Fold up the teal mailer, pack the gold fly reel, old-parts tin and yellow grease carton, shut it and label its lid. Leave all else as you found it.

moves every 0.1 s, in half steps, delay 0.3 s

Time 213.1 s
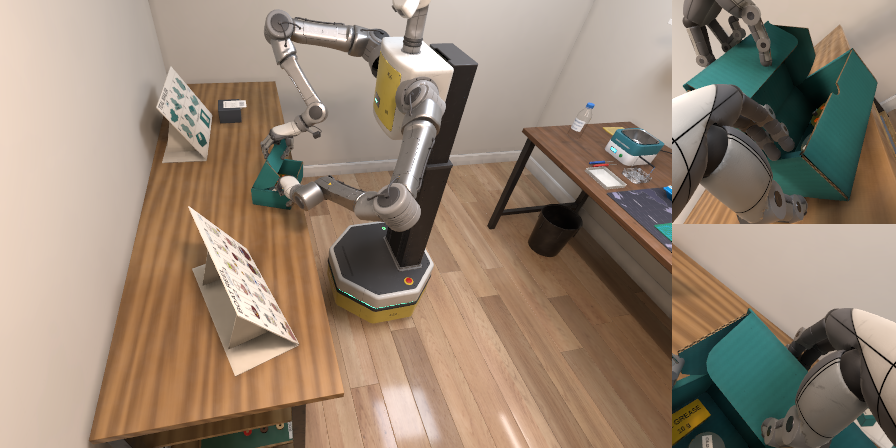C543 R455709563471596496407471476046t514521634i525586635m507581635r489545567e455615630 L467734533470590533541543420046t513480634i526419635m506418636r489457572e552664444

Rt499503499r500500498e503620558
Rt499504500m500499500r500500497e511620552
Rt499504500i500491500e519618546 Lm500501500
R503504503t499504500r500501497e528618540
Rt499503499e536616533
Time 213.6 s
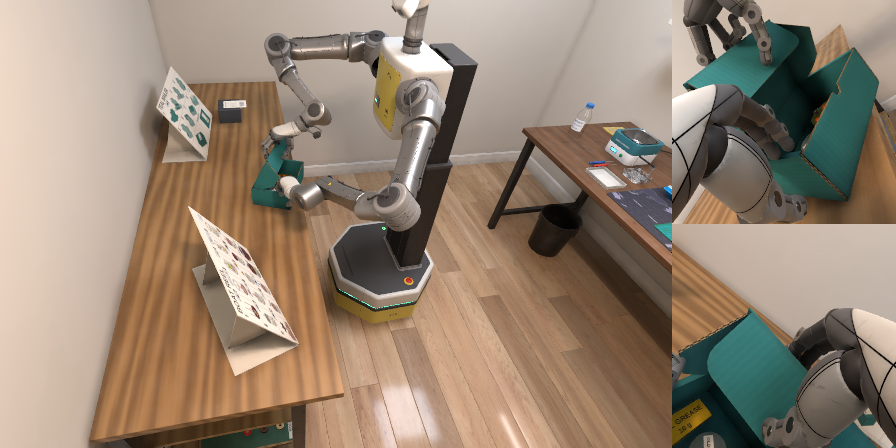C543 R455709563471596496407471476046t514521633i525586635m507580634r489545565e453640645 L467734533470590533542543420046t513480634i526419635m506418635r489457572e552664444

Rt499502500i500491499e541614526
Rt499501500i500492499m500499500e549610518 Lm501500500
Rt499502500r500499501e557608511
Rt499502499e562604504
Rt499502499e566600498
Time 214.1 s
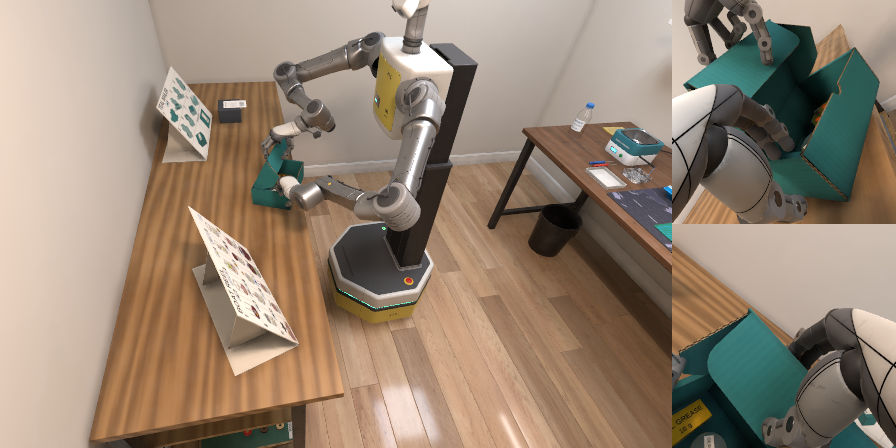C543 R455709563471596495407471476046t514521634i525587636m507581635r489546561e460670654 L467734533470590533542543420046t513480634i526419635m506418635r489457572e552664444

Rt499502500r500500501e572596491 Lm499500500
Rt499504500i501491499e577592483
R501502502t499503500i500494500r500501500e572576480
R500498500t500501500i500499500m500499500r500500499e541540485
R500492500t500499500i500501500m500501500
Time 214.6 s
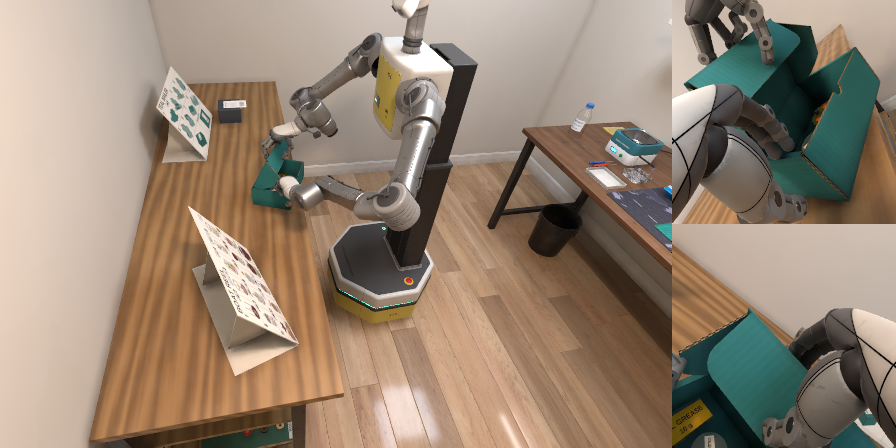C543 R455709563471596495407471476047t514520633i525587636m507581635r489545563e477697654 L467734533471590533542543420046t513480634i526419635m507418635r489457572e552664444

R501486502i500501500
R503476503t500499500i500501500m500502500
R507462501i500501500 Lm500501501
R508452503t500497500i500503500m500504500
R509444505t499492500i500507500m500509500r500499504
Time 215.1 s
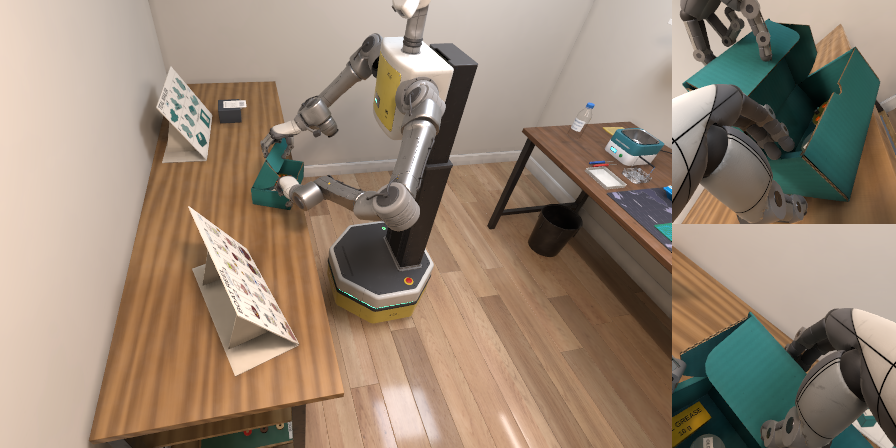C543 R455707563471596495407471476051t513518634i525589636m507582635r489545562e486707650 L467734533471590533542543420046t513480634i526419635m507418635r489457572e552664444

R507436506t498487500i500509500m500512501r500499506e507504456
R505428511t498489500i501506500r500499506e583558402
R505434528t499495500i501502500m500505500r500499505e624576378
R507458558t500500499i500499500e607556418
R506476580t500501500i500498500e575536466
